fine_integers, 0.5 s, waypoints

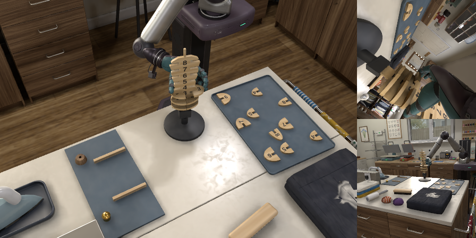R 447 -373 1068, 95 -30 -4, 30 95 -6, 96, tips 15 -11 123, 21 107 124, 4 103 125, -12 103 122, -28 102 104. Base. Camera 1198 -876 1950, -56 35 -75, 51 86 1
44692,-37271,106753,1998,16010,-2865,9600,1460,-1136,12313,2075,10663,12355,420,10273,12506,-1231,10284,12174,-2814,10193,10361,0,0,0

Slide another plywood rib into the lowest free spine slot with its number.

44499,-37622,106688,1912,16007,-2978,5120,1599,2261,12596,2070,8678,12744,423,9309,12531,-1227,9859,12171,-2814,9993,10461,7,-22,-2
